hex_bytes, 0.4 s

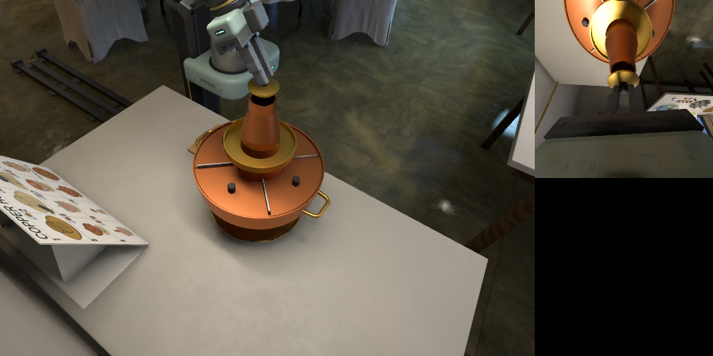R 12 337 495, 46 87 -18, 35 0 94, 15. Base. Camera 1456, 5 79 61, 100 -6 0

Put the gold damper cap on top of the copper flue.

81281E83C800800800FF1800800800
